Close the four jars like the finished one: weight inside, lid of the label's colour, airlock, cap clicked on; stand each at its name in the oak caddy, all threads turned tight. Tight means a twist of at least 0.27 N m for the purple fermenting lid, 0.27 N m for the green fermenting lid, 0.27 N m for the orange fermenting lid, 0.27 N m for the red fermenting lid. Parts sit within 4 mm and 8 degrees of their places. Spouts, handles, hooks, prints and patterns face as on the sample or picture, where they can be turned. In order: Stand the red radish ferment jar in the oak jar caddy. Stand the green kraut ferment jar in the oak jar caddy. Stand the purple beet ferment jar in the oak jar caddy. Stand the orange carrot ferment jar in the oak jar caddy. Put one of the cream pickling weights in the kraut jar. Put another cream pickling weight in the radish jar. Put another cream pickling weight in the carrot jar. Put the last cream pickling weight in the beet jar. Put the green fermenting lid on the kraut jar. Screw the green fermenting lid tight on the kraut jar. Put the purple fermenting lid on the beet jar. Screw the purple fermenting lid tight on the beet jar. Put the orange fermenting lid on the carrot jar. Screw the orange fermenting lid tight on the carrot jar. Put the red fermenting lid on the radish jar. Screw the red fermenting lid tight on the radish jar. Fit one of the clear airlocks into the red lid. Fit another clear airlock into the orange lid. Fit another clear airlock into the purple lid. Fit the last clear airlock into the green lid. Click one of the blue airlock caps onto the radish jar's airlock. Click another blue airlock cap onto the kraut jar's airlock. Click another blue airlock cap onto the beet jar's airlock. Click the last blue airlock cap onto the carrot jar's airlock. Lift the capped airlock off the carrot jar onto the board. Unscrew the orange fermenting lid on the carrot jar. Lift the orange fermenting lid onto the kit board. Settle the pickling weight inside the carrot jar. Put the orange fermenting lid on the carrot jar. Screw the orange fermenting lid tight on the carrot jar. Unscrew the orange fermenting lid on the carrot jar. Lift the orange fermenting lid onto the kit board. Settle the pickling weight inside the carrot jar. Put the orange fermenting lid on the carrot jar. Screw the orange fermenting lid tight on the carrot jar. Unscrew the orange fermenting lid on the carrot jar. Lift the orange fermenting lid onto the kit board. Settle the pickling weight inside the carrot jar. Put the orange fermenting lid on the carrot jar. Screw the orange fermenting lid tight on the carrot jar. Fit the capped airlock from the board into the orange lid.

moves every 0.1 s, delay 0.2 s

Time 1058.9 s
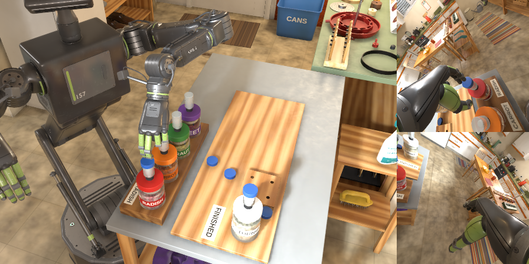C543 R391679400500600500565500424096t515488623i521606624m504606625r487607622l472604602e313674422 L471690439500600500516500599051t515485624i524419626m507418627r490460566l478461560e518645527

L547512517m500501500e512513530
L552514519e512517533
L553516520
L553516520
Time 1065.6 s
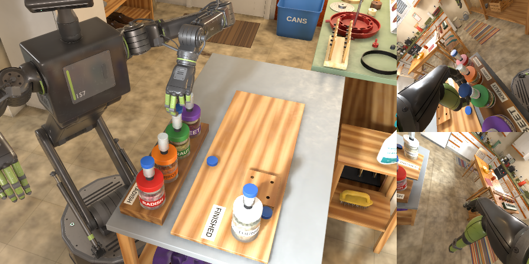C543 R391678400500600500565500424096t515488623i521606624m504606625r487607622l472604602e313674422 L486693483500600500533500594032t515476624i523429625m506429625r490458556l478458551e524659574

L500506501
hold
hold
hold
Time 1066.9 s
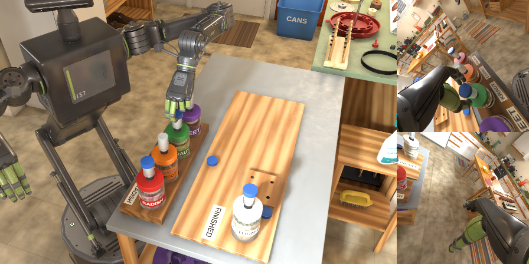C543 R391678400500600500565500424096t515488623i521606624m504606625r487607622l472604602e313674422 L486697483500600500533500594049t515485625i524421625m507421625r490460560l478460554e524661574

L500490501r500500502l501501504
L500486500r500500502
L500486500r500500502
L501489505r500500502
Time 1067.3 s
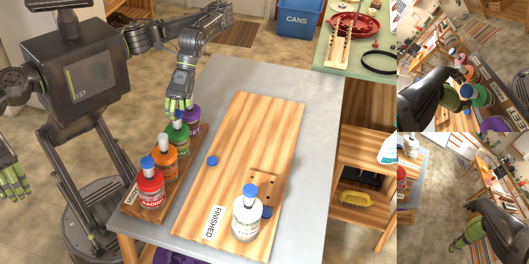C543 R391678400500600500565500424096t515488623i521606624m504606625r487607622l472604602e313674422 L486695483500600500533500594049t515485625i524421625m507421625r490460563l479461558e524659574

L504493512r500500502
L506497517
L506501518
L504504514
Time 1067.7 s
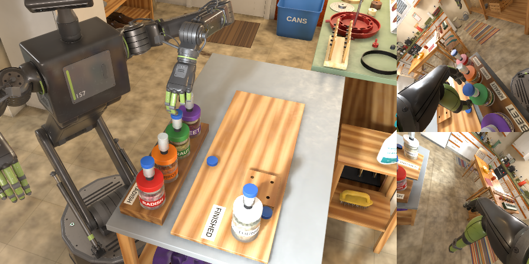C543 R391679400500600500565500424096t515488623i521606624m504606625r487607622l472604602e313674422 L487691486500600500533500594049t515485625i524421625m507421625r490460566l479461559e523658576

L502507507
L501509502
L501509500
L501508501
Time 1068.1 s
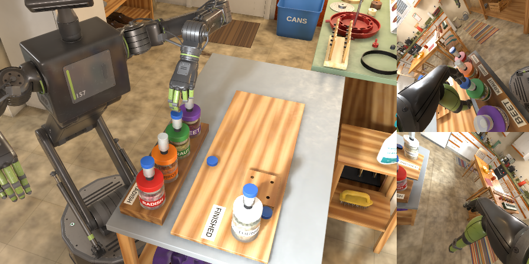C543 R391678400500600500565500424096t515488623i521606624m504606625r487607622l472604602e313674422 L488693491500600499533500594049t515485625i524421625m507421625r490460566l479461559e521661582

L501511501
L501514501
L501517502i500498501
L502518502m500498502
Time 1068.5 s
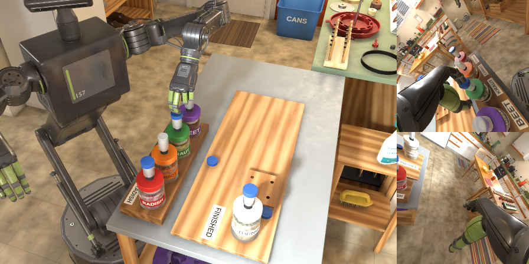C543 R391678400500600500565500424096t515488623i521606624m504606625r487607622l472604602e313673422 L488695490500600497533503594047t515485625i524423625m507422624r490460566l479461559e521662583

hold
Li500496502m500497503
Li500495502m500496503
hold
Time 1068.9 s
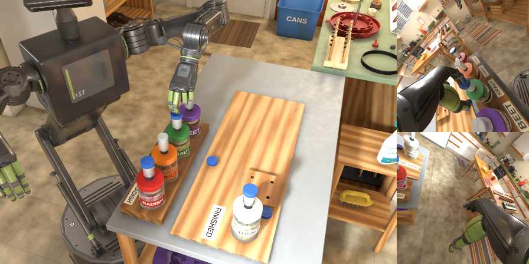C543 R391678401500600500565500424096t515488623i521606624m504606625r487607622l472604602e313673422 L488695490499600495533505594046t515485625i524424624m506423624r490460566l479461559e521663584

L502514502i500494502m499495503
L502507502i500494502
L502501501i501494501m500495502
L501496501i501494501
L502488499i501495500
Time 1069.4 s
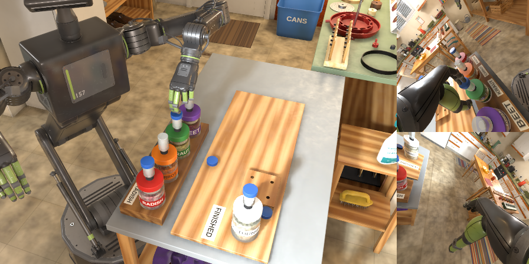C543 R391678401500600500565500424096t515488623i521606624m504606625r487607622l472604602e313674422 L488694491499600496533504594049t515485625i523422626m506421626r490460566l479461559e521663584

L503477498i500501499m500499500
L509478495501502499500i500504499m500502499e502489491
L519491489501504499500m500503499
L528508484501505500500
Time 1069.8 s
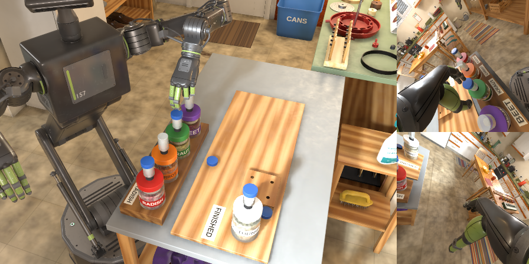C543 R391678400500600500565500424096t515488623i521606624m504606625r487607622l472604602e313674422 L490687489500600499534500594051t515485625i524419626m506419626r490460566l479461559e522659581

L534522481500506501500m500501499
L536533479499507500500
L535540480500507500500
L531546482500505500500e505513485
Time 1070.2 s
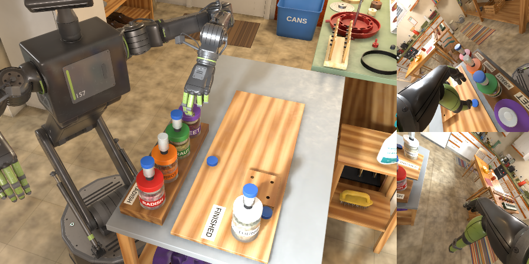C543 R391678400500600500565500424096t515488623i521606624m504606625r487607622l472604602e313673422 L502693483500600500541500591049t515485625i524421626m506421625r490460566l479461559e523661576

L524551486499504499500e504514488
Re501502499 L516555492499503499500e502516492
L508555496e502516495
L502547499
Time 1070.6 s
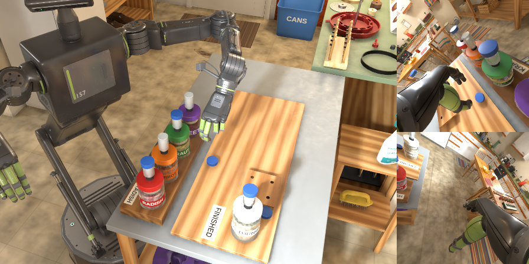C543 R391678400500600500565500424096t515488623i521606624m504606625r487607622l472604602e312673423 L514714475500600500548500588049t515485625i524421626m506421625r490460566l479461559e525667570

L500532500
L499519501
L499509501
L499503501
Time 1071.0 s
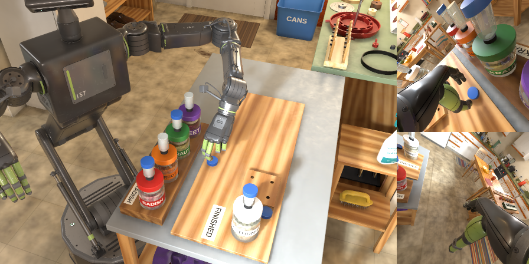C543 R391678400500600500565500424096t515488623i521606624m504606625r487607622l472604602e313674422 L516733475500600500548500587049t515485625i524421626m506421625r490460566l479461559e526673568

L500500501
hold
L500499501
hold
L499504501
L498512501
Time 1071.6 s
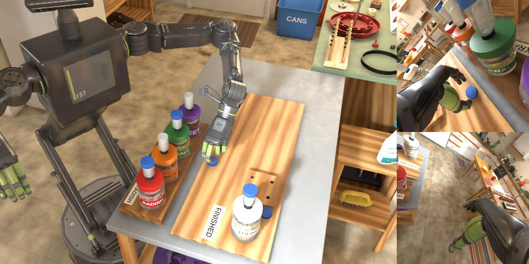C543 R391678400500600500565500424096t515488623i521606624m504606625r487607622l472604602e313674422 L516734475500600500548500587049t515485625i524421626m506421625r490460566l479461559e526674568

L498516501
L499514501
L499512501
L500510501
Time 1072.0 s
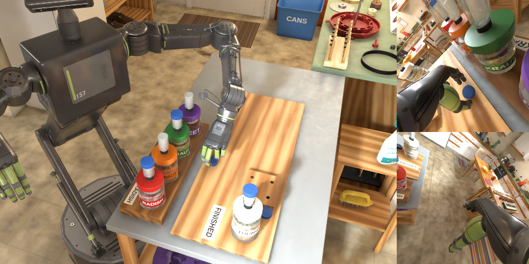C543 R391678400500600500565500424096t515488623i521606624m504606625r487607622l472604602e313674422 L515740475500600500549500587049t515485625i524421626m506421625r490460566l479461559e526676567

L500507501
hold
hold
Lt500494500i500506500m500506500
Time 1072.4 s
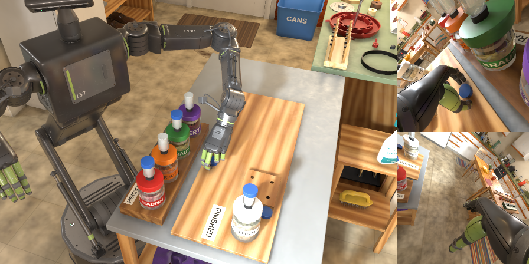C543 R391678400500600500565500424096t515488623i521606624m504606625r487607622l472604602e313674422 L515743475500600500548500587049t515485625i524421626m506421625r490460566l479461559e526677567

Lt500498500i500503500m500503500
Lt501493499i499504499m500503499r500500499
Lt501486498i499507499m500505499r500500497l500499498
L500499502t501483497i499508499m500507499l501500497
L500487501t501486497i499508499m500506499r500500497l501499497
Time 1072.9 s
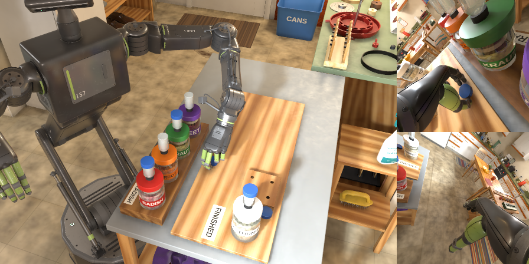C543 R391678400500600500565500424096t515488623i521606624m504606625r487607622l472604602e313674422 L515743475500600500548500587043t515483624i524424625m506425625r490460566l479461559e526677567

L500473501t501488498i499509499m500507499r500500497l501499498
L499457503m500508498r500500497l500500498e500483506
L496447506500501500500t501488497r500500497l500500498e500481509
L493442511500502500500t501486497r500500497l500500498e497481513
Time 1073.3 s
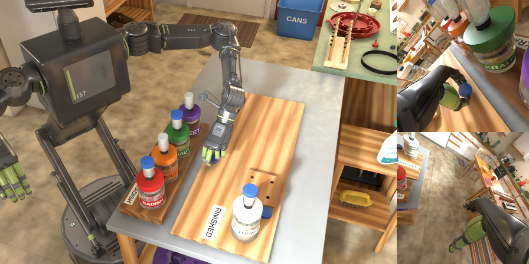C543 R391678400500600500565500424096t515488623i521606624m504606625r487607622l472604602e313674422 L515738475500600500548500587032t515475624i523428625m506428625r490460562l479460556e526676568

L490443517500503500500m500506499l500499498
L487447524500503500500
L484451530501504500500r500499498l500499498
L481456535501505500500
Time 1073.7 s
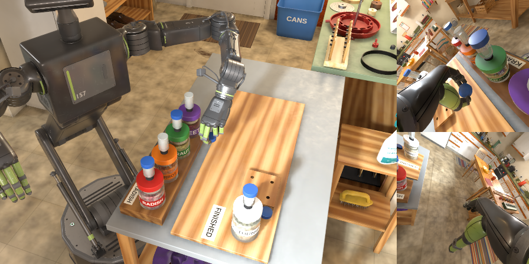C543 R391679400500600500565500424096t515488623i521606624m504606625r487607622l472604602e313674422 L513715479501600499551500586032t515476624i523429625m506429625r490460559l479460553e525668573

L478461538500506501500
L478465539500506501500m500506498r499498499l500499499
L479469537501506500500
L482479532501505500500
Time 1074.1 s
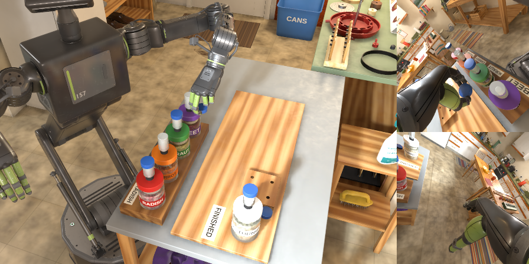C543 R391678400500600500565500424096t515488623i521606624m504606625r487607622l472604602e313674422 L505696493501600499556500583032t515476624i523429625m506429625r490459557l478459551e521665584

L485490527501504501500
L490501518
L495509509
L498510503500501500500
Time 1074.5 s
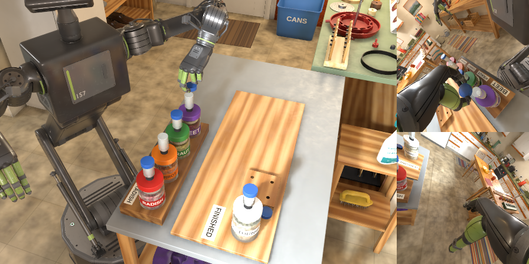C543 R391678400500600500565500424096t515488623i521606624m504606625r487607622l472604602e313674422 L497686507501600500562500578032t515476624i523429625m506429625r490458556l478458551e517665593

L500506500
L500504500
L500504500
hold
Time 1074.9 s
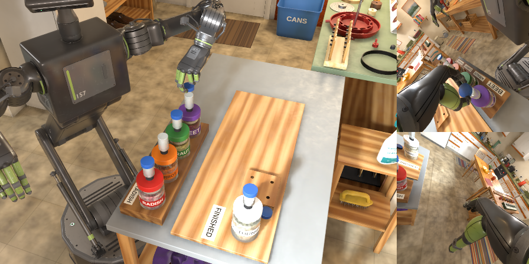C543 R391678400500600500565500424096t515488623i521606624m504606625r487607622l472604602e313674422 L495690509501600500563500577032t515476624i523429625m506429625r490458556l478458551e515667596

hold
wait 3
L501500500
hold
L500500500
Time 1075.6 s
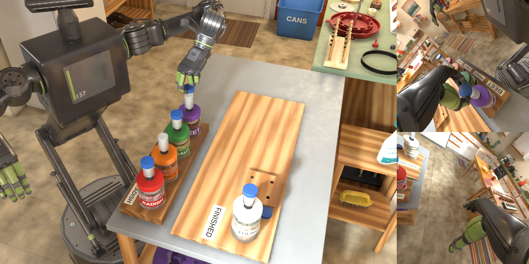C543 R391678400500600500565500424096t515488623i521606624m504606625r487607622l472604602e313674422 L495691509500600500563500577032t515476624i523429625m506429625r490458556l478458551e515667596

hold
hold
L500507499
L500513498
L500514499
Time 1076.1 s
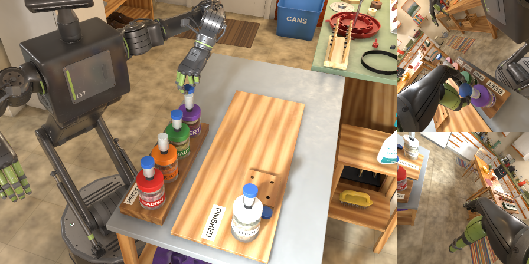C543 R391678400500600500565500424096t515488623i521606624m504606625r487607622l472604602e313674422 L495691509501600500563500577032t515476624i523429625m506429625r490458556l478458551e515667596

L500510500
L500506500
hold
hold
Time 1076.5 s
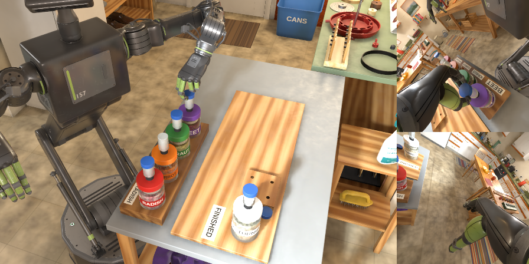C543 R391678400500600500565500424096t515488623i521606624m504606625r487607622l472604602e313674422 L495697508500600500563500577032t515476624i523429625m506429625r490458556l478458551e515668597

hold
Lt500493499i500504499m500503499
L500499501t500499500i500501500m500501500
Lt500502500i500498500m500498500
Lt500504500i500495500m500496500
Lt500507500i500492500m500492500r500501502l500501501
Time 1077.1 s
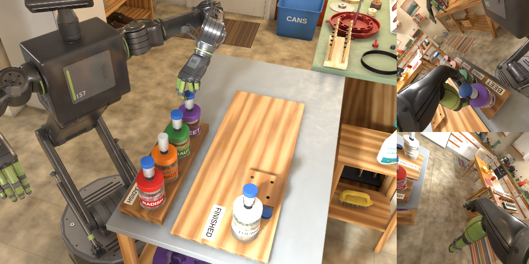C543 R391678400500600500565500424096t515488623i521606624m504606625r487607622l472604602e313674422 L495697508501600500563500577033t515477624i524429625m506428625r490458556l478458551e514668597

Lt500507500i500494500m500494500r501503503l501503503
Li500497500m500497500r500501506l500501504
Lt500502500r500501504l500501503
L500496500i500501500r500500503l501501505
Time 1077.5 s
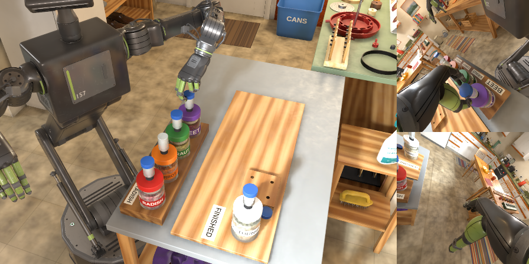C543 R391678400500600500565500424096t515488623i521606624m504606625r487607622l472604602e313674422 L495697509501600500563500577047t515483624i524421626m506421625r490459558l478459552e514668597

L500490500r500500502
L500486500r500500502l501500504
L500487500r500500502l500500502
L502490503r500500502
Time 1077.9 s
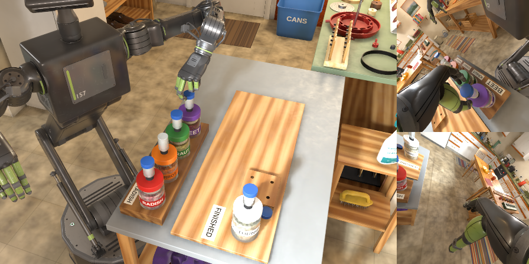C543 R391678400500600500565500424096t515488623i521606624m504606625r487607622l472604602e313674422 L495694509501600500563500577049t515486624i524421626m506421625r490460563l479461558e515668596

L507493509r500500502
L510497513
L511501515
L508504511
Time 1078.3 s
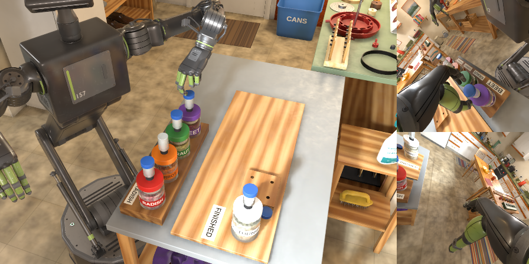C543 R391678400500600500565500424096t515488623i521606624m504606625r487607622l472604602e313674422 L497691510500600500563500577049t515486624i524421626m506421625r490460565l479461559e514667597

L504507505
L501509501
L501509501
L501508501
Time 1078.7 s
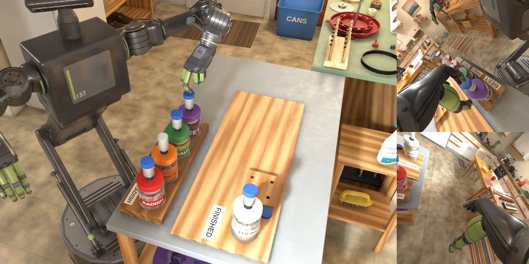C543 R391678400500600500565500424096t515488623i521606624m504606625r487607622l472604602e313674422 L500693515500600499563500578049t515486624i524421626m506421625r490460566l479461560e512669601

L501510501
L501513501i500499500
L502516502
L502516502
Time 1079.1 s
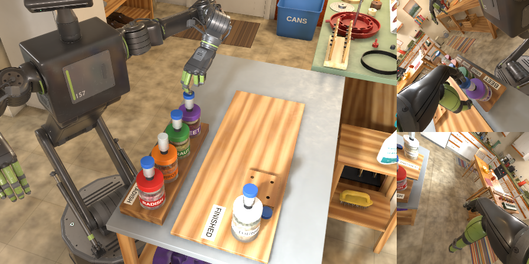C543 R391678400500600500565500424096t515488623i521606624m504606625r487607622l472604602e313674422 L500694514500600498563502578049t515486624i524422625m506422624r490460566l479461560e511669602

L502516502m500498502
Li500497502
hold
Lm501497503
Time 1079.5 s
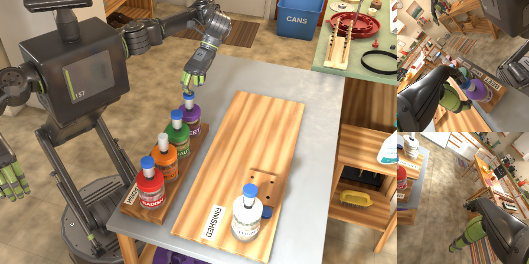C543 R391678400500600500565500424096t515488623i521606624m504606625r487607622l472604602e313674422 L500695514499600496563504578048t515486624i523423624m506423624r490460566l479461560e510670603

L503512501i501496502
L503507501
L502501501
L501496501m500498502
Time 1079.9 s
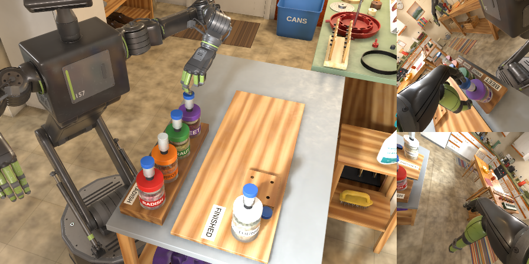C543 R391678401500600500565500424096t515488623i521606624m504606625r487607622l472604602e313674422 L500695514498600496563504578048t515486624i523422625m506422625r490460566l479461560e510670603

L501490499i500498500
L501481496502498499500i500501499
L504483491501495500500m500501498
L509492485500492500500i500502499m500502498
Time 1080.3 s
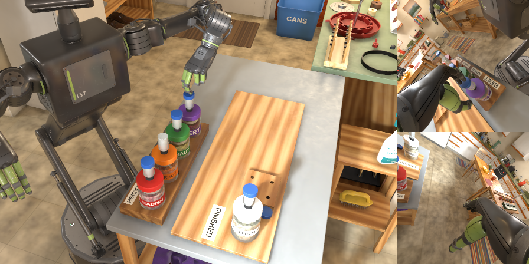C543 R391678400500600500565500424096t515488623i521606624m504606625r487607622l472604602e313674422 L501693515500600499563501578051t515486624i524419626m507419627r490460566l479461560e512669601

L514502477500488500500e506494489
L518509469500483500500e509494485
L521512463500480499500e510493482
L522514461500479500500e511494479
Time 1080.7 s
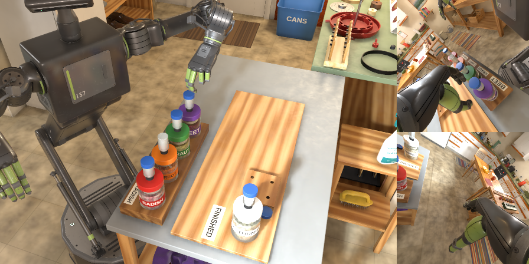C543 R391678400500600500565500424096t515488623i521606624m504606625r487607622l472604602e313674422 L504689508500600500554500584049t515486624i524421625m507421625r490460566l479461560e515667596

L522513460499479500500e511495477
L523513460499479499500e511496475
L523513460499478499500e511496472
L523513460499478500500
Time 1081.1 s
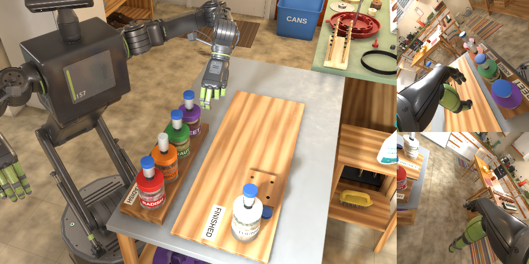C543 R391678400500600500565500424096t515488623i521606624m504606625r487607622l472604602e313674422 L514695492499600501526500597049t515486624i524421625m507421625r490460566l479461560e520664587

L523514460499478500500
L523514460499478499500
L522513460499478499500
L522513461499479499500
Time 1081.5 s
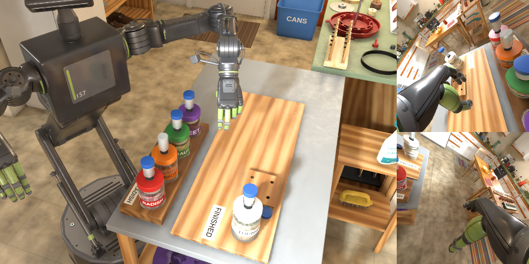C543 R391678400500600500565500424096t515488623i521606624m504606625r487607622l472604602e313674422 L524701475499600500494500600049t515486624i524421625m507421625r490460566l479461560e524663573

L523514461499479500500
L523514461500478500500e500496456
Re502502499 L523514460500478499500
L523512460499478499500
